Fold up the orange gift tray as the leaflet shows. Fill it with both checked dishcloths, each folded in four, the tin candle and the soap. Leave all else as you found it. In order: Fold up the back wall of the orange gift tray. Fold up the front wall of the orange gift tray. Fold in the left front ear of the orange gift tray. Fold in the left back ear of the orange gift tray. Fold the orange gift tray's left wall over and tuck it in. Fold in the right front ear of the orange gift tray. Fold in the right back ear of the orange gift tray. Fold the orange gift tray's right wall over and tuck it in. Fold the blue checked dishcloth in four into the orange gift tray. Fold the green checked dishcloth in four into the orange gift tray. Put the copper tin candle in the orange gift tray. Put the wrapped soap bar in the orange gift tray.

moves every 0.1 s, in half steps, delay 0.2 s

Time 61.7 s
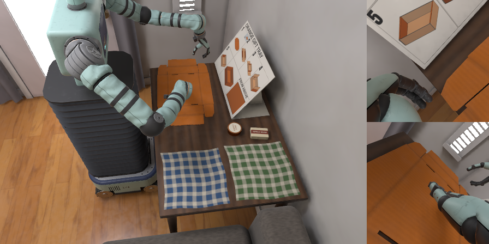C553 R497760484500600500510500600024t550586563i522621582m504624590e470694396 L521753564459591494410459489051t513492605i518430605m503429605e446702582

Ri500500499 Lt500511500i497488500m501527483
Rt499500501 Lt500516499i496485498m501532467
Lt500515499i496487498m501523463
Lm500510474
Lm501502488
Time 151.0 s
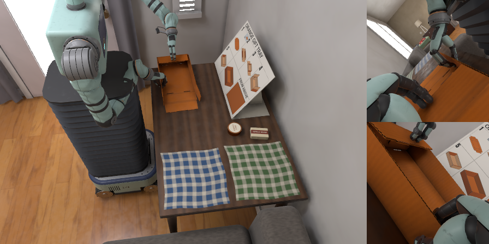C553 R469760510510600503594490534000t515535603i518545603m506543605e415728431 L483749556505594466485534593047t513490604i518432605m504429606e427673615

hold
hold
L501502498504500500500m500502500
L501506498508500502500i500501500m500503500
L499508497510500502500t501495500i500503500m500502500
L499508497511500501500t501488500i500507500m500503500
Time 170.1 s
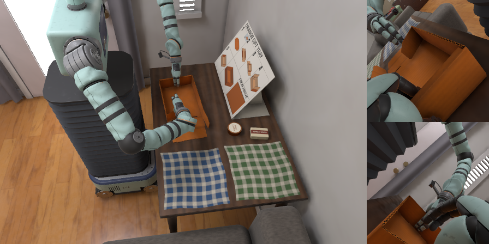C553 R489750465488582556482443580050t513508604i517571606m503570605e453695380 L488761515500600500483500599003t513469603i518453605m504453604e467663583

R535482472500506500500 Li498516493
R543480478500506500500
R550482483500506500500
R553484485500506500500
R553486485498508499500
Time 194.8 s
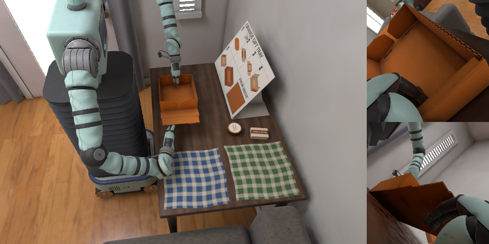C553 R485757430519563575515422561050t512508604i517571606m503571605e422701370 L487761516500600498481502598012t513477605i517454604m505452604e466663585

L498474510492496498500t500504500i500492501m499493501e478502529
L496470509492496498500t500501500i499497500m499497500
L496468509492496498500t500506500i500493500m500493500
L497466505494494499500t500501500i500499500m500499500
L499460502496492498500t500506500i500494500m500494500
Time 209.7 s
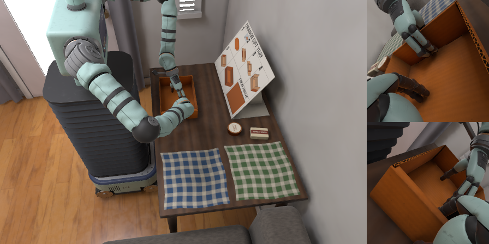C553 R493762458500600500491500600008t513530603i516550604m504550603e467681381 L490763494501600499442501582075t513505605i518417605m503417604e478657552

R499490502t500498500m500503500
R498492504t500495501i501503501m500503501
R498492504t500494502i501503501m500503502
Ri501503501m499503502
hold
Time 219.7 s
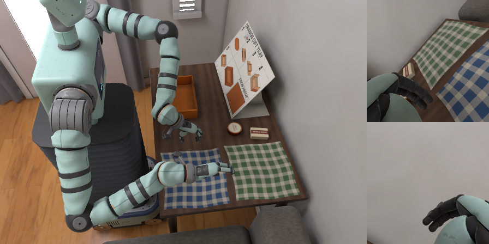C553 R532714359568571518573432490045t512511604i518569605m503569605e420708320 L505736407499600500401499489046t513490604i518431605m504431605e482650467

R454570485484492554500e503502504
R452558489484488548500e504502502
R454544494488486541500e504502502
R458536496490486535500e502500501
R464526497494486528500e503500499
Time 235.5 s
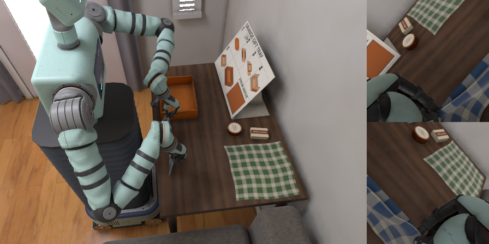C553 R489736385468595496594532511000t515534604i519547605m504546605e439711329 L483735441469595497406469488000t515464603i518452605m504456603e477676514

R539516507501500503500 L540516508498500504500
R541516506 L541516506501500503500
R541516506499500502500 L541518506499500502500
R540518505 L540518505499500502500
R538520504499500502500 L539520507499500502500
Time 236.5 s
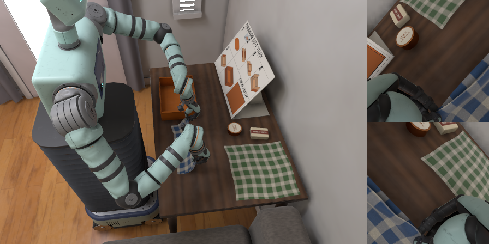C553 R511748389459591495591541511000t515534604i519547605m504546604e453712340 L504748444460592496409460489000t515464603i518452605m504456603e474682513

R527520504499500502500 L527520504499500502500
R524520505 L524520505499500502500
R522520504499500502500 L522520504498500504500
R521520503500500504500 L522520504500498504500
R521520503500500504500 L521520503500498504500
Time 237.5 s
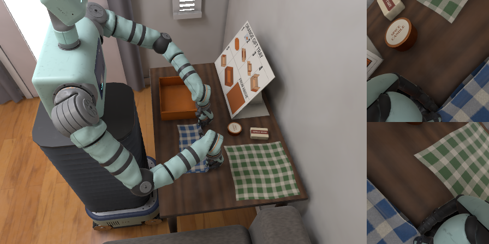C553 R525761391453588494588547511000t515534604i519547605m504546604e463711349 L518761446453588495413453489000t515464603i518452605m504456603e474688502

hold
hold
Lt502474486m500507497
Rt501522490i498484493m500493497 Lt501481490i499516493m500504498
Rt499507497i498494497m500499499 L497496501t499495498i499506498m500499501
R499496502t498497500i497502499m500502500 L497496501499500497500t497506501i498499500m499494502
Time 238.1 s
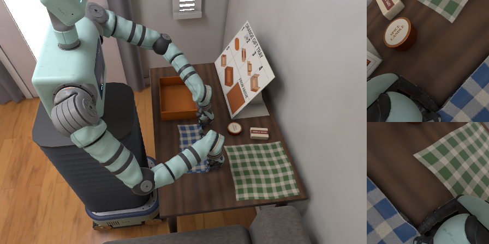C553 R525761391453588494588547511000t515534604i519547605m504546604e463710350 L519761446453588495413453489000t515464603i518452605m504456603e474688502

R499494502501500498500t498494500i495506500m500504500 L497494501t496509502i496496501m499492502
Rt499494501i497505501 L499494502i497497500
R500494500t499492501i499506501m500505501 L499494502t499508501i499495500m500494500
R500494500499500497500t500496500 L500494500501500498500t500503500i500498500m500498500
R500492500t500495500i500504500m500505500 L500492500502500496500t500504500i501495500m500496500
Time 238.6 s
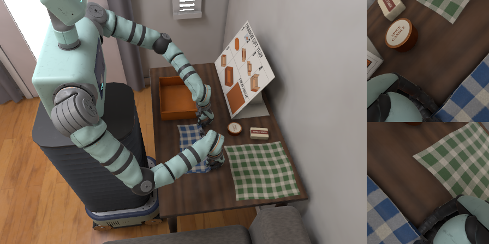C553 R525761391454589495588546511008t513529604i518550605m503550605e463710350 L519761446454589494412454489009t513471605i518450605m503450605e474688503

R500492500500500496500t501499500i501501500m500502500 L499492502500500496500t500502500i501498500m500499500
R502490501501500494500t500496500i501504500m500505500 L501490503500500496500t500505500i500495500m500495500
R504488502501500494500t500498500i500502500m500502500 L503488504501500494500t500502500i500498500m500498500
R504486502501500494500t500494500i500506500m500505500 L504488502502500492500t500506500i500494500m500494500
R502484501502500492500t500498500i500502500m500501500 L502486501502502492500t500502500i500498500m500498500
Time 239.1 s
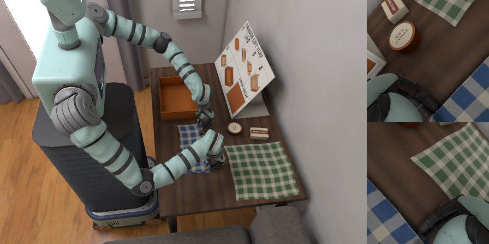C553 R526760391456590494589544511018t513524604i518554605m503555605e463711349 L519760446456590495411456489018t512476605i518446605m503446605e474687503

R497478501503490488500t500494500i500506500m500506500 L500478500501512489500t500506500i500494500m500494500
R494474504502480486500t500498500i500502500m500502500 L499472497500520487500t500502500i500499500m500499500
R490470507502476486500t500494500i500506500m500506500 L499468493499524484500t500506500i500494500m500494500
R488468507505476485500t500498500i500501500m500501500 L498468490499524484500t500502500i500499500m500499500
R487476509504474486500t500494500i500505500m500505500 L498476490500526487500t501506500i500495500m500495500
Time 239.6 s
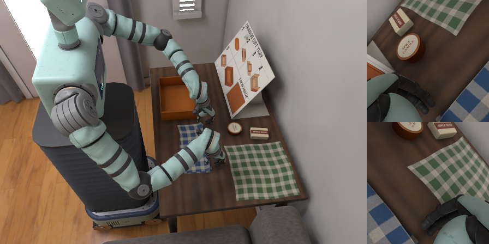C553 R527756391466594493592535519030t512518604i518561605m503561605e461710346 L521755446465594499406465496031t512482605i518439605m503439605e475685507

R488486507503476488500 L498486490499524488500
R493492506503486495500 L498494495499514493500
L498496499499506497500i500498500
R497496501500498500500
hold
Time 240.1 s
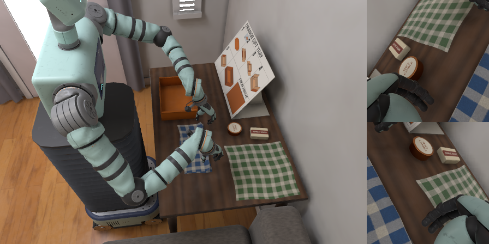C553 R525751393479597491589523538041t512512604i518566605m503566605e457710341 L521751444477597504404477516041t513488605i518434605m503434605e475684510

hold
R491498505503494499500 L497498496498506499500m500499500
R485498508504486497500i500501500m500501500 L495498491497514496500
R480496510504480495500 L494496489498520495500
R479496512504478495500 L494496489498522495500t500501500i500499500
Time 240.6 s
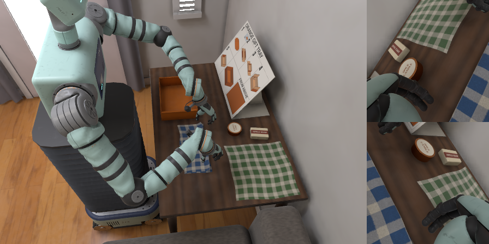C553 R525751393479597491589523540042t512512604i518567605m503567605e457710340 L521751444477597504404477517042t513488605i518433605m503434605e474684510

R476498513502478496500 L495496487498522495500
R476498513503476495500t501499500i500501500 L496498485496524494500m500499500
R478496514504474495500 L494498484496526494500
R475496515506472496500m500501500e489504495 L494496484496528494500t500501500i500499500
R475496517506472496500t500499500 L495496482496528494500
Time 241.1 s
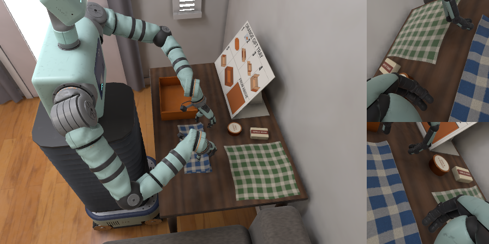C553 R519751397486598490579518559043t512511604i518567605m503567605e454710337 L521751440484598506409483539044t513489605i518433605m503433605e474684511

R475498517505472494500i500501500 L495496482496528494500m500499500
R475498519505472494500m500501500 L495496482496530494500
R475498519504470495500t500499500 L493498481494530493500t500501500i500499500
R476498518504470495500 L494498480494530493500
R476496518506470496500 L496498480495530496500
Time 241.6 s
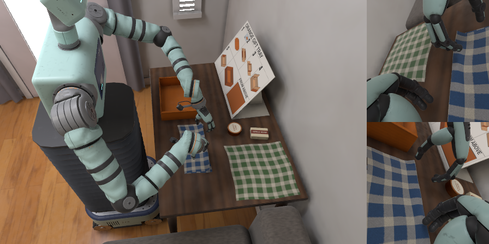C553 R513751400492599492563511577045t513510604i518568605m503568605e451711335 L520751435490599507421488560046t513490605i518432605m503432605e474684510

R477498520505468498500 L496500480497530496500
R477502520504468500500 L494502480496530498500
R477506520504470500500 L494504480495530497500
R480508519504472500500 L496506480495530497500
R482510520503472499500 L496508480496530498500
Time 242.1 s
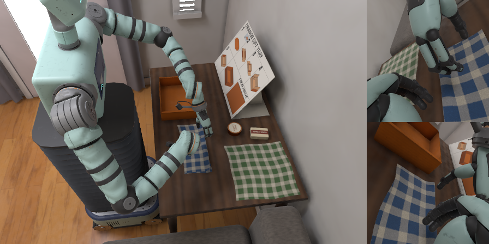C553 R508751406498600495538506592046t513510604i518569605m503569605e451710334 L519751429497600505441494581047t513490605i518431605m503431605e476683508

R482510520503472499500 L496510480496528498500
R483512518504472500500 L495514482496526498500
R485514517504474500500 L495514482496526498500
R486514516503476499500e505508518 L496514485496524498500
R488514516503478499500 L495516487496522498500
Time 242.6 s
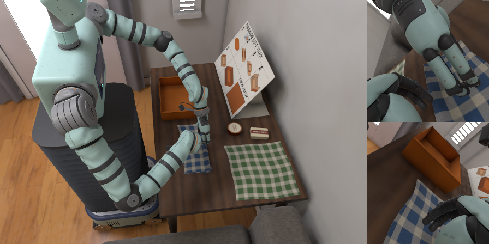C553 R502755411499600498509502600046t513510604i518569605m503569605e453710336 L519755423499600501468499595047t513490605i518431605m503431605e476685502

R491520515503482499500 L495520487498518499500
R492524512500486500500 L497524488499516497500
R494514508500492500500 L498516495
L498502499
R497498501 L497496501500500500500
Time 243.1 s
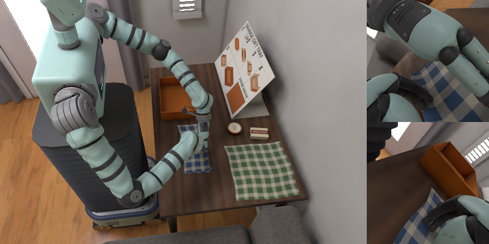C553 R500761415500600501489499599046t513510604i518569605m503569605e455712340 L518761418500600499487501599047t513490605i518431605m503431605e473691494

R497498501
hold
hold
R499500502 L499500502
R499504502 L499504502
R497504501 L497506501
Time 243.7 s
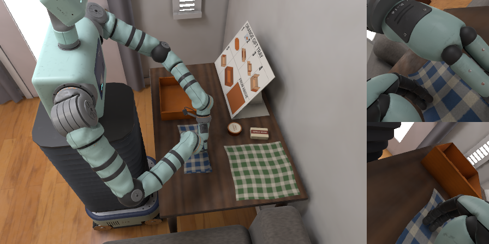C553 R500762416500600501488499599046t513510604i518569605m503569605e454712341 L518762418500600499488501599047t513490605i518431605m503431605e473691493

R497504501 L497506501
R497504501 L497506501
hold
Lm501499500
Rt501502500i500498500m500498500 Lt500497500i500502500m501501500
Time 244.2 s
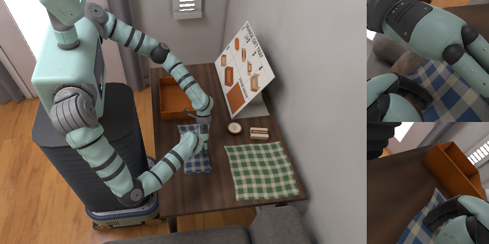C553 R500763416500600501488499599046t512510604i518569605m503569605e454713341 L519763418500600499488501599047t513491605i518431605m503431605e473692492

Rt501509500i500495500m500497500 L496506503t500494500i500504500m500502500
Rt501517498i500490499m500495499 Lt501483498i499511499m500505500
Rt502523496i500486498m500493498 Lt502472494i499517497m500509499
R500504500t502522495i500486497m500492498 Lt503469492i499518496m500511498
Rt501511497i500491498m500493499 Lt502479494i500513497m500511498
R498502499t500502500i500496500m500496500 Lt500494498i500505499m500507500
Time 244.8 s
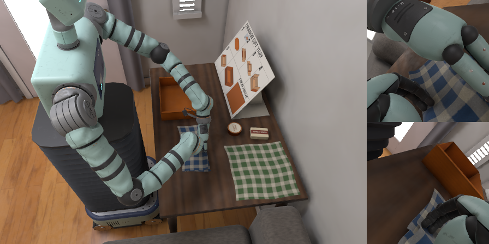C553 R499763416500600501488499599028t513522603i518561605m503564604e454713342 L518763418500600499488501599029t513480604i517441604m503435604e473692492

Rt499495502i500501501m500499501 L496502503t499504502i500499501m500502501
R498502499t499489503i500505502m500503502 Lt499512504i500493502m500497502
R498504499t499486503i500508502m500504502 L498504504t498518504i500489502m500494502
Rt500486503i500509502m500505502 Lt499517503i501489502m500494502
Rt500487502i500509502 Lt499515502i501489502m500494502
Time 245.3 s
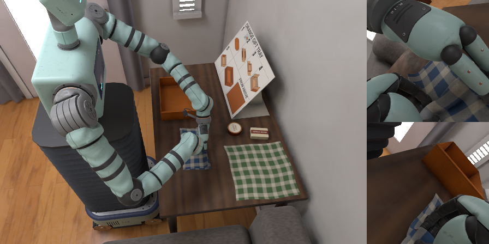C553 R500763416500600501488499599014t513529602i518554603m503558604e454713342 L518764418501600498488502599010t514468601i517449603m503443603e472692492

Rt500488502i500509502m500504501 Lt499513502i501491501m500494502
Rt500489501i500508501m501504501 Lt499512501i500493501m500495502
Rt500491501i501508501 Lt499510501i500494501
R498506499 Lt499509501m500496502
Rt500500501i501500500m500498500 L498506504t499502501i500501500m500500501
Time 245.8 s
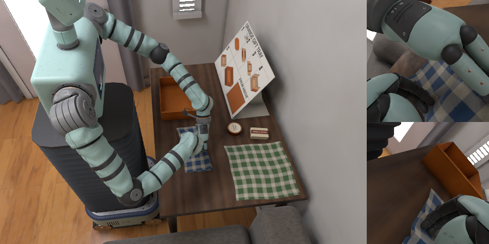C553 R499763416500600501488499599031t513518604i517560605m503562605e454713342 L518763418500600498488502599031t513482604i518437605m504439605e472692491

Rt501511499i500493499m500496499 Lt500495500i500504499m500501500
R498506499t502523495i499485497m500492498 Lt501482496i499513497m500505498
Rt503533489i499479494m500489497 Lt502470490i499520495m500509497
R499504502t503529489i499482494m500490497 Lt503469488i499519494m500511497
Rt501514494i500490496 Lt502479491i500514495m500509498
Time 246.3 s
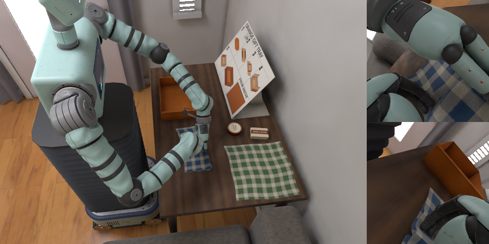C553 R499763416500600501488499599025t513521604i518558605m504560605e454712341 L518763418500600499488501599030t513482604i518439605m504439604e473692491

Rt501505499i500494499m500498500 Lt501490497i500508498m500506500
R497502501t500501501i500497500m500500501 L496502503t500495499i500505499m500503501
R497504501t500498501i500498500 L496504503t500499501i500503500m500502501
Rt500497501i500499500m500500501 L496506503t499502501i500501500
R498506499t500497501i500500501 Lt499504502i500500501m500501501
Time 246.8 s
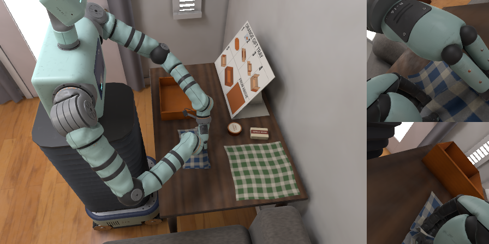C553 R500763416500600501488499599004t513534601i517550603m504552603e454713342 L518764418501600498488502599002t514463600i517450603m503448603e472692491

Rt500496502i500501501 Lt499504502i500499501m500500502
Rt500496502i500502501m500501501 L498508504t499504502i500498501
Rt500495502i500503501m500502501 L498508504t499505502i500497502m500498502
Rt500494502i501505502 Lt499507502
R498506499t500499501i500502501m500501501 L498506504t499508502i501496502
Rt500503499i500499500m500499500 Lt499509503m500497503
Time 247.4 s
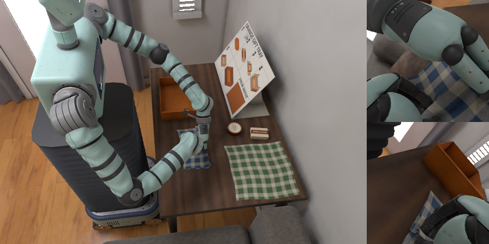C553 R500763416500600501488499599006t513532603i517549604m504552604e454713342 L518763418501600498488502599005t514467602i517451604m503449603e472692491

R498506499t501505499i500498500m500498500 Lt499509502i501495501
Rt501507498i500496499m500497499 Lt499504502i500498501m500499502
Rt502515494i500491497m500495498 Lt500497499i500502499m500499500
Rt502519491i500487495m500493497 Lt501487496i499509497m500503499
Rt502518492i500488496m500494498 L498506504t502479492i499514495m500506498
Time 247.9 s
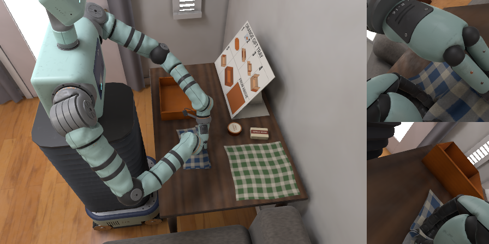C553 R499763416500600501488499599004t513533603i517549604m504551604e454713342 L518763418501600498488502599010t513471604i518449605m503450605e472692491

Rt503520490i499486494m500493497 Lt502480491i499514495m500506498
Rt503523488i498485493m500492497 L496504503t503477488i499515493m500507497
Rt503524488i498484493m500491497 L496506503t503476487i499516492m501507497
Ri500483493 Li500517492m501507497
Rt505524487 Lt504476487
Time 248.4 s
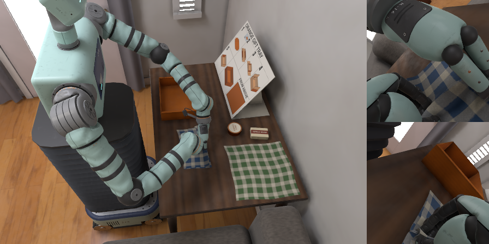C553 R499763416500600501488499599002t512535602i515549604m503550604e454713342 L518763418500600498488502599000t512466603i515453604m503453603e472692491

Rt505525487 Lt502475487
Rm501491496 Lm500507498
Ri503483492
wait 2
R499492497 L497494501t502474486i496517492
R499480497 L497482501502500501500
R500468500498500499500t505526486i502482492 L497470501m500508496
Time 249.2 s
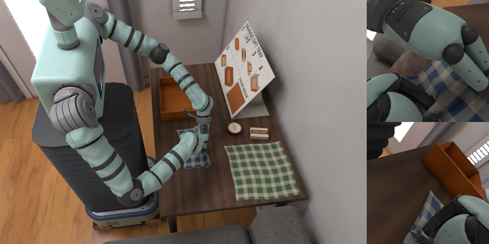C553 R499763416500600501488499599001t512534603i514548604m503549604e454713342 L518763418501600498488502599000t515466603i520454604m504454603e472692491

R497462501 L497460501502500501500i496517492
R496458503 L495456502t502473486
R496456503 L495456502
R497454501 L497454501i498519491
R497452501 L496452503
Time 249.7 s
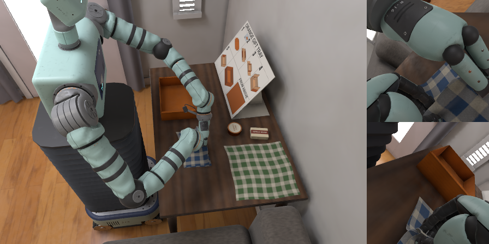C553 R500757416500600500488500599001t513534603i517548604m503548604e457710339 L518757418500600500488500599000t515466603i519453604m505454604e475688496

R496450503 L495450502t503473485
R495450502 L495450502
R492450503e516484494 L493450501
R492452503e517486497 L491450505
R493454506e519484498 L492452507
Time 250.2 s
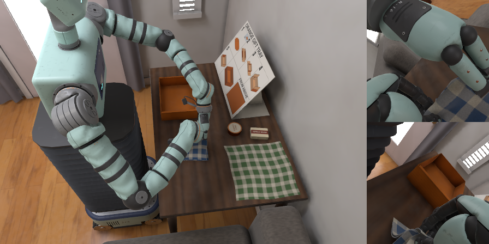C553 R499744416500600500488500599001t514534603i518548604m503548604e461705335 L518744418500600500488500599000t514466603i517453605m505454603e478681500

R491456509e520482500 L491456509
R489458515e520484505 L489458515
R487460518 L487460518
R486464520 L488462521e505470522
R488466521 L486466520e502472523
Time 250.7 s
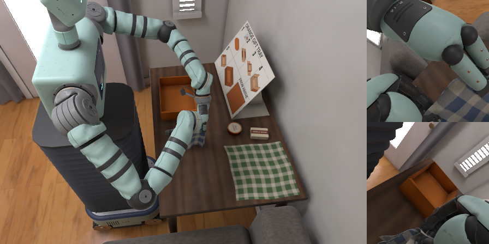C553 R497731418500600500488500599001t514534603i518548604m503548604e465700334 L516731420500600500488500599000t514466603i517453605m505454603e480674506

R488470521 L487470518
R490474517 L488474516
R491484509 L492484512
hold
hold
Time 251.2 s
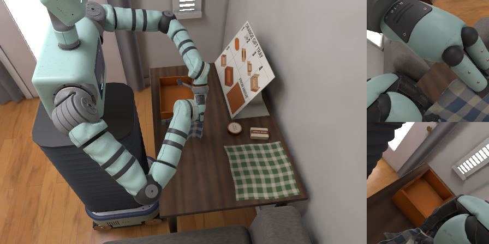C553 R494722423500600500488500599001t514534603i518548604m503548604e470697336 L513723425500600500488500599000t514466603i517453605m505454603e480667513

hold
hold
hold
hold
hold
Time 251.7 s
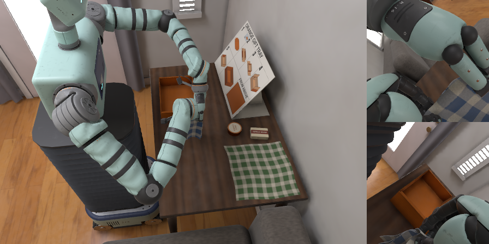C553 R494722423500600500488500599001t514534603i518548604m503548604e470697336 L513722426500600500488500599000t514466603i517453605m505454603e480667513

R493494515 L494492513
R492488527 L490488526
R488486534 L488486534500502500500
R488484536 L489486537
R489484539500502500500 L489486539
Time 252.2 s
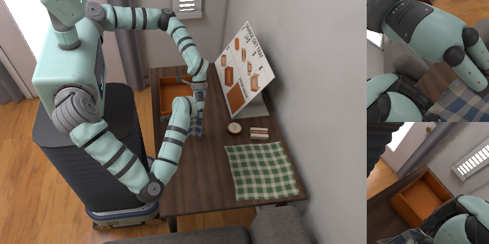C553 R493721426500600500488500599001t514534603i518548604m503548604e472697338 L512721428500600500488500599000t514466603i517453605m505454603e479666516

R490486541 L489486539502502501500
R490486541e517504539 L489486539
R490486541e516504541 L490486541
R488488545500502500500e515500543 L490488544
R489490548e515500543 L490490546500502500500
